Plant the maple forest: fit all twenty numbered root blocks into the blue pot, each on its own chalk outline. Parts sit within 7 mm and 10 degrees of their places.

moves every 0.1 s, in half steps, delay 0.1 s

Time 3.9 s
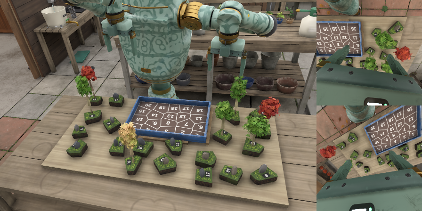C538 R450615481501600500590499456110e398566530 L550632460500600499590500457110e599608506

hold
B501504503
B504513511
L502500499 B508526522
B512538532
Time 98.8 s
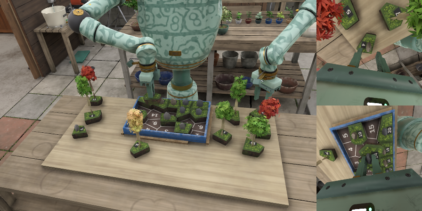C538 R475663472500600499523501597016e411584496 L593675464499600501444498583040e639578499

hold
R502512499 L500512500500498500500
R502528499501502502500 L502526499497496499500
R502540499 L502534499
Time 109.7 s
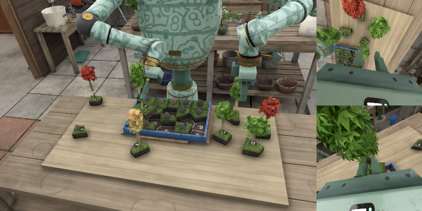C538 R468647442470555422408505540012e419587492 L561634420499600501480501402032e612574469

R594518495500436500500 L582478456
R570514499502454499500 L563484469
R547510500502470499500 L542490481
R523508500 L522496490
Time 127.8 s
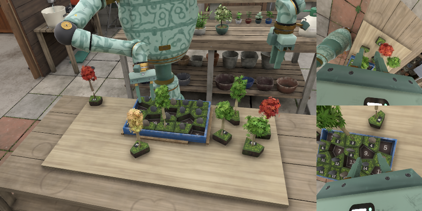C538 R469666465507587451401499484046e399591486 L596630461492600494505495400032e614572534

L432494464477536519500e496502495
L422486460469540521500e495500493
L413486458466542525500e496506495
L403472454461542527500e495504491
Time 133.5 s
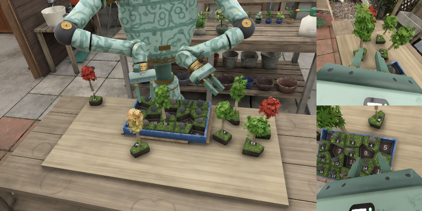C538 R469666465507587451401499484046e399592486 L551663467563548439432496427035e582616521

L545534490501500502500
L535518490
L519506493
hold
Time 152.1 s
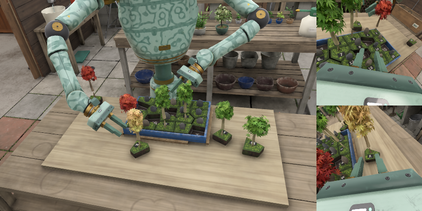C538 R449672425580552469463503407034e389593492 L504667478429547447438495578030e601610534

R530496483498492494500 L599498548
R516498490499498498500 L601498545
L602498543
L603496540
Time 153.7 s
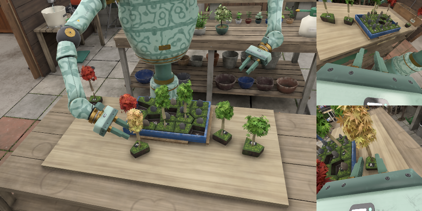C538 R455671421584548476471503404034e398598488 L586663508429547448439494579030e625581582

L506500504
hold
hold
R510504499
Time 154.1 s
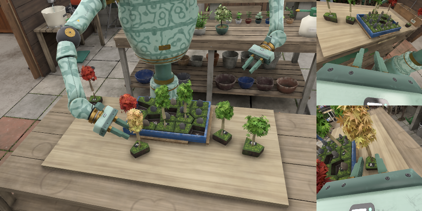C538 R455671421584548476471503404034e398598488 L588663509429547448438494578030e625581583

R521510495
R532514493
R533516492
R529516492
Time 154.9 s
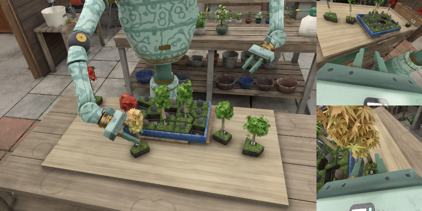C538 R464676419584548476471503404034e408603487 L588663509429547448438494578030e625581583

hold
R498500501499500498476
hold
hold
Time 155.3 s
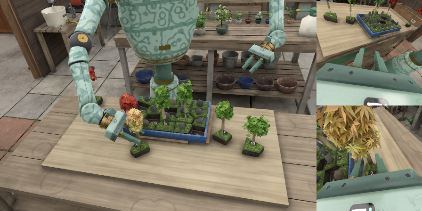C538 R465676419585547476471503404022e409604487 L588663509429547448438494578030e625581583

hold
hold
R500498500500500500497
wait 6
R500482500
R498464501
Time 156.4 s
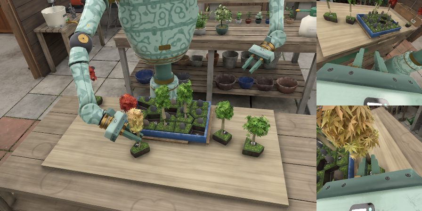C538 R465676419585547476471503404012e409604487 L588663509429547448438494578030e625581583

R496436501e454436489 L498498501
R494414502
R487396498501510502500
R480388498501522502500
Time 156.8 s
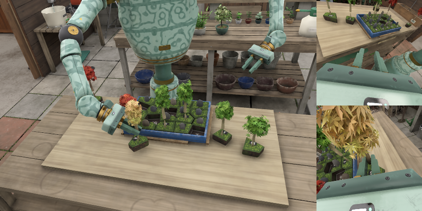C538 R465664419585547475471503404012e401593486 L588663509429547448438494578030e625581583

R474384499500530500500
R472384499499534498500
R471388502499534498500
R473392507500534500500
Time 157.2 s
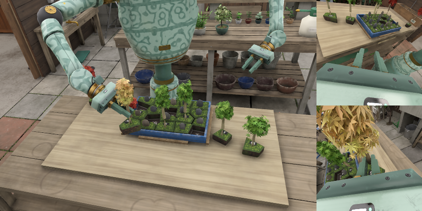C538 R459641418578548459452503412012e384575491 L588663509429547448438494578030e625581583

R482404521500532500500
R496420535500530500500
R510442552500528500500e466484535
R522462562500526500500e473508526
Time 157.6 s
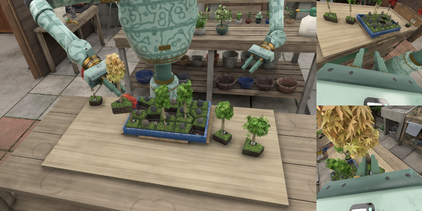C538 R456621422566548442432503426012e375561499 L588663509429547448438494578030e625581583

R531484570500526500500e487522511 L500500500
R537494570499526498500e502526495
R539504569499526498500
R540512566500526500500
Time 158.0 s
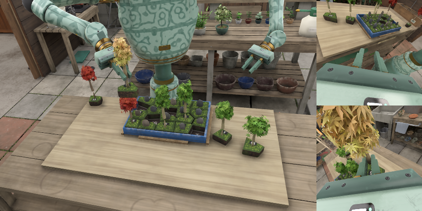C538 R461616436553548430419503441012e371564502 L588663509429547448438494578030e625581583

R539520563500526500500
R535530558500526500500
R533546552500528500500
R530560544500530500500
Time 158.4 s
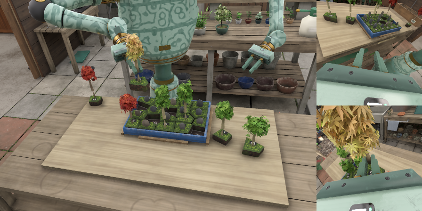C538 R469620449539548421410503457012e380571494 L588663509429547448438494578030e625581583

R526580531499532498500
R517594519499534498500
R509598507500530500500e568592493
R503590497498524501500e549570502
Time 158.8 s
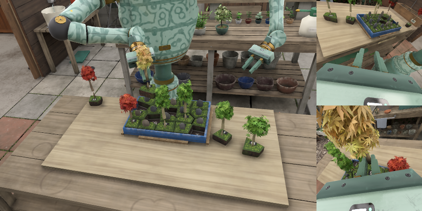C538 R475636456521548415402504479012e396589486 L588663509429547448438494578030e625581583

R499568492
R497546492500504500500
R496522495
hold
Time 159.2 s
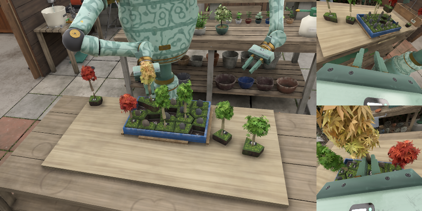C538 R475652455511547412401504489012e404600487 L588663509429547448438494578030e625581583

hold
hold
R500512500
R499526498498500501500
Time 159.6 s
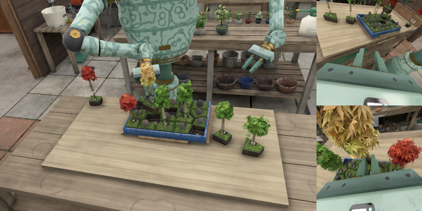C538 R475653455511547413401504489012e404600487 L588663509429547448438494578030e625581583

R499538498
R500542500498500501500
R500544500
R498544501
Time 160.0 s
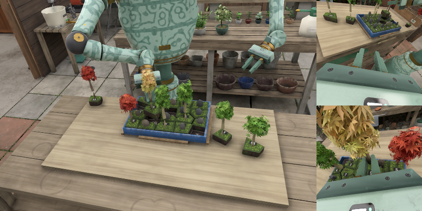C538 R475661454511546412401503489012e406603488 L588663509429547448438494578030e625581583

R498538501e515514501
R501534502e515512501
R501530502e511512502
R499526503e510510503
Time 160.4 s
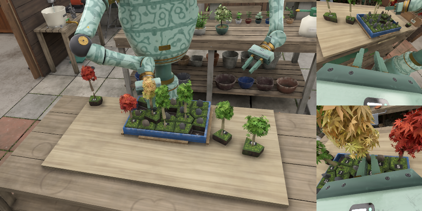C538 R475669454511546412401503489012e408607489 L588663509429547448438494578030e625581583

R499518503
R500510500500500500518
hold
hold
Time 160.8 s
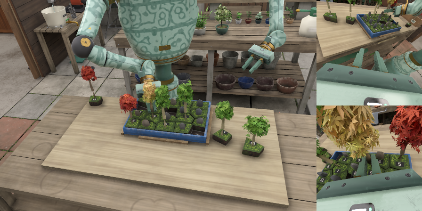C538 R475673454511546412401503489028e410608489 L588663509429547448438494578030e625581583

hold
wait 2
R498492513
R495484529
R494470542
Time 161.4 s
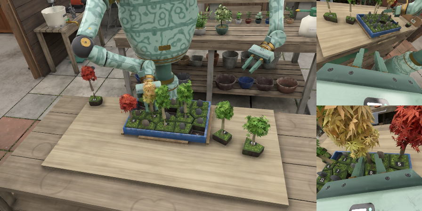C538 R475672455511546412401503489030e409609489 L588663509429547448438494578030e625581583

R493456551
R493438547
R496422537e479496505
R498406524500502500500e481486500
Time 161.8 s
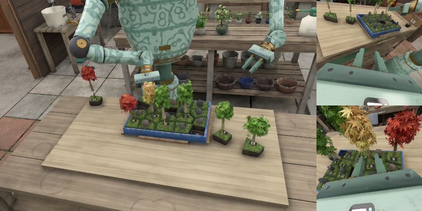C538 R474663465511546412401503489030e405610492 L588663509429547448438494578030e625581583

R498398513e484482497
R499398498
R500406483501500502500
R499424462
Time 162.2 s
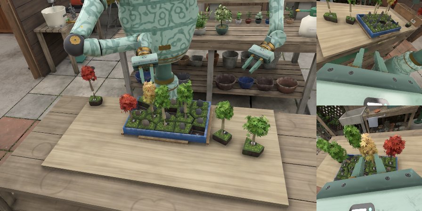C538 R473644468511547412401503490030e401606491 L588663509429547448438494578030e625581583

R498444446
R496460423
R496472410
R495476408e487442488
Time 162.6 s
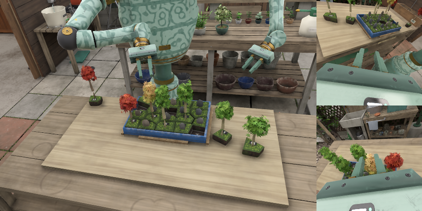C538 R473631457510547413401502490030e398596488 L588663509429547448438494578030e625581583

R492478418500498500500e487448492
R493480439
R494486460
R495492480
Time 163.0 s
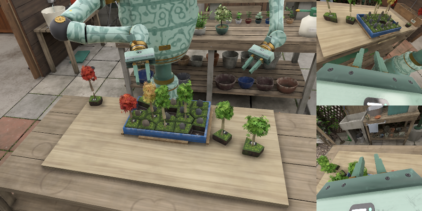C538 R472627440510547413401502489030e396586486 L588663509429547448438494578030e625581583

hold
hold
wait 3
R501502502
hold
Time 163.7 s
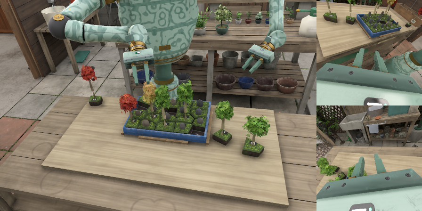C538 R471626437511547413401502489030e395585486 L588663509429547448438494578030e625581583

hold
hold
B500501498
B499505491
B497511480
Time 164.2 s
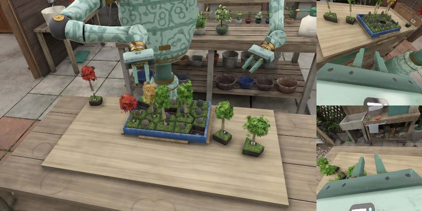C538 R471626437510547413401502489030e395585486 L588663509429547448438494578030e625581582

B495518469
B494523460
B493528451
B492533443
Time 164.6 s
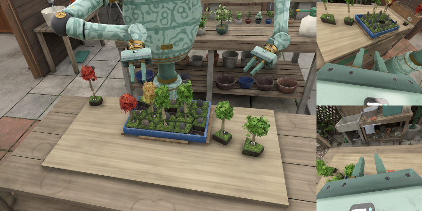C538 R467626442503547412400502497030e395585497 L589663504425547454445494583030e632581574

B492537437
B491540432
B491542427
B491543424
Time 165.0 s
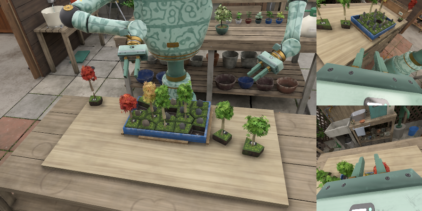C538 R458626453488547413401502515030e397585519 L589663492418547468460494592030e644581553

B491544424
B490543425
B491542428
B491540431
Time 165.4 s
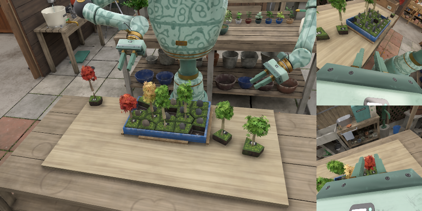C538 R450626468469547418407502536030e405585546 L587663477413547487482494598030e653581526

B492537436
B492533443
B494528451
B494523460
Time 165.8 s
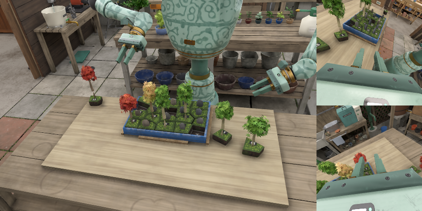C538 R447626482454547425415502553030e417585567 L582663465412547503500494600030e657581501

B496517470
B497511480
B499505490
hold
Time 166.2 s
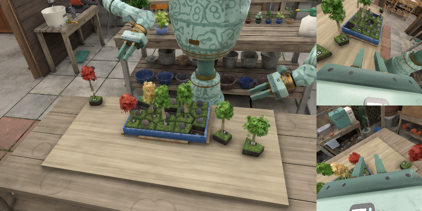C538 R446626489447547430421502561030e424585577 L579663460412547511510494599030e656581488

hold
hold
hold
hold
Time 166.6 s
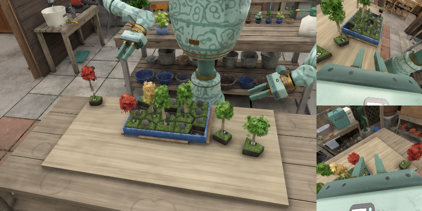C538 R445626490447547430421502561030e424585578 L579663460413547512510494599030e656581487

R500506500e501522504 L500506500e500508500
R500522500e501556510 L500522500e500522500
R498540501e503582514 L501540502e499538498
R500552500e505592513 L500550500e497548499
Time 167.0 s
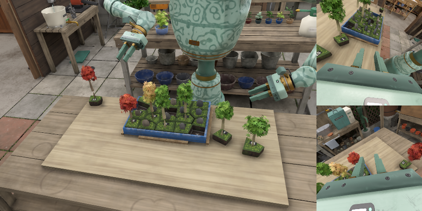C538 R445628489447548430421502561030e424590578 L579665460413547512510494599030e656583487

R500552500e506586511 L500552500e497550499
R500544500e505574507 L500544500e499542496
R501540502e504570505 L500540500e499538496
R501540502e505574507 L500540500e499536496
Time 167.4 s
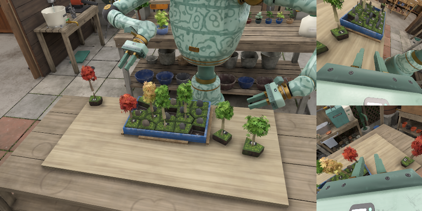C538 R445639489447548430421502561030e425608580 L579675460413547512510494599030e656593487

R498536501e506576506 L501538502e499534496
R500522500e506570504 L500524500e498520494
Re506546504 L501508502
R501498502
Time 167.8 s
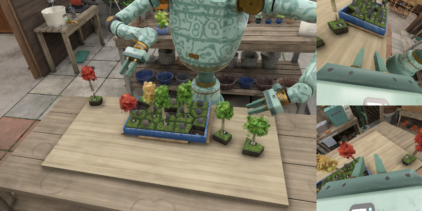C538 R445646489447548430421502561030e426623582 L579683460413547512510494599030e655599486

hold
hold
hold
R496486501 L500498487501496502500
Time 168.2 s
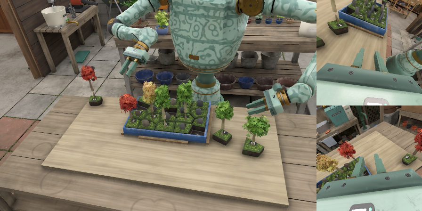C538 R445646490447547430421502561030e427625582 L579682460413547512510494599030e655599486

R491464505500500500504 L498496471501492502504
R486436507 L498492448499484504500
R482416509 L499490426499476509500
R476400511 L501488406500466511500
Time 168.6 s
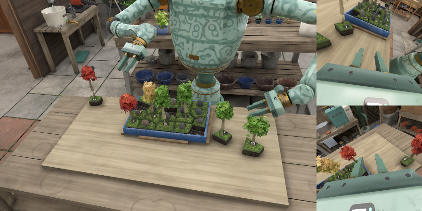C538 R443639490447547430421502561034e425622582 L578682454411545507505494600034e655601485

R474390511 L499486394498462511500
R474386511 L499484390498460511500
R472386512500504500500 L500482392496462512500
R470388511501516502500 L500482403497470510500
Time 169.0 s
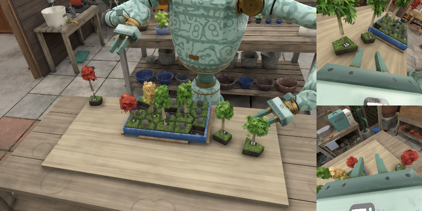C538 R438617492447548430421502561034e421611582 L579679433409538484480494598034e654606485

R465392510501530502500 L498484416498482505500
R465406502501532502500 L497490437499490503500
R466426495501530502500 L499494460
R470458487501524502500 L500496483
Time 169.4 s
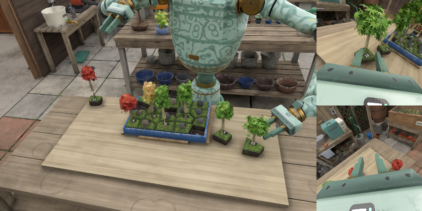C538 R431595494436547440432501573034e421597575 L579675416410533470466494594034e651613484

R473490478501520502500
R476528468501522502500
R480556460501528502500
R483582457503536501500
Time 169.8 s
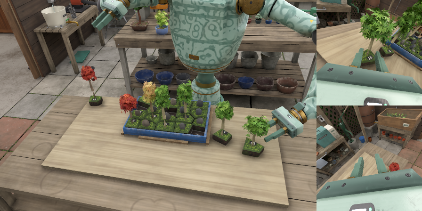C538 R426591490426547452445500584034e424593568 L579675414411533469466494594034e650614483

R487598458503540501500 L500500500
R490606461503542501500
R489608468503542501500
R487612481503542501500
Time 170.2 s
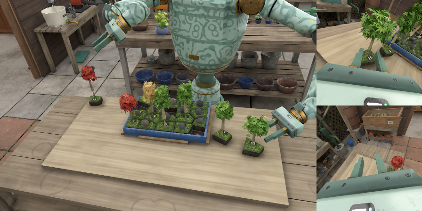C538 R422610481416547475470498595034e433600555 L579675413411533469466494594034e650614483

R483616493503542501500
R476616511503542501500
R471614525502542499500
R468610541502542499500
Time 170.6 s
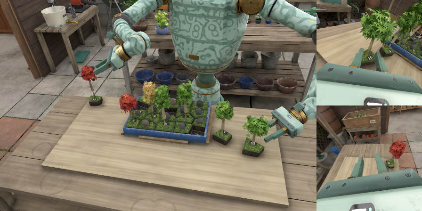C538 R418634479411546503501496600034e444609545 L579675413411533469466494594034e650614483

R465604552502542499500
R463596564502540499500
R461588571501540497500
R462578573501538497500
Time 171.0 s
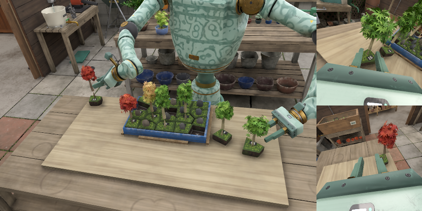C538 R411655489416546530531494595034e451618543 L579675413411533469466494594034e650614483

R466566567502534499500
R474546554502520499500
R485528535
R491514518499502498500
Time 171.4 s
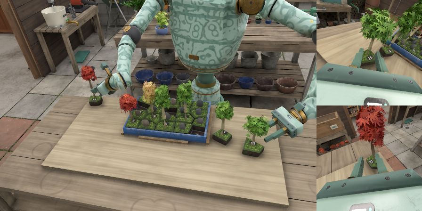C538 R404669502426545549552493585034e453623544 L579675413411533469466494594034e650614483

hold
R500498500500500500500
hold
hold
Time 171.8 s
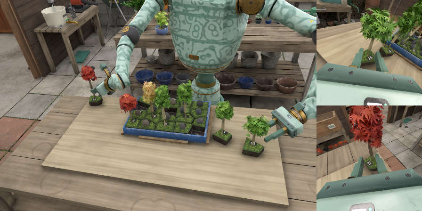C538 R403671505426546550552492585034e451624546 L579675413411533469466494594034e650614483

hold
hold
R501498504
R501498508
R491504516498500501500
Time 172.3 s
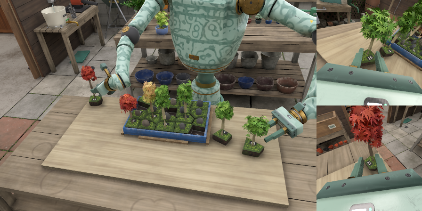C538 R403671505426546549552492585034e451624546 L579675413411533469466494594034e650614483

R480510522
R474516524e479500518
R472516523e482498515
R475514519e487498511
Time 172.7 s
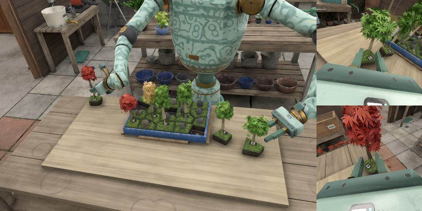C538 R400673509426546549552493585034e447625550 L579675413411533469466494594034e650614483

R478514516
R484510510
R490506508
R497502503
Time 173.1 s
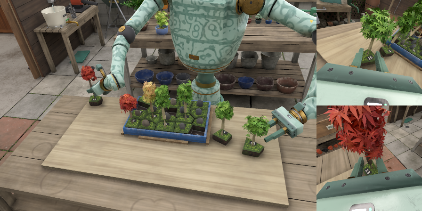C538 R395675512426546549552493585034e445625552 L579675413411533469466494594034e650614483

hold
hold
R500498500500500500476
hold
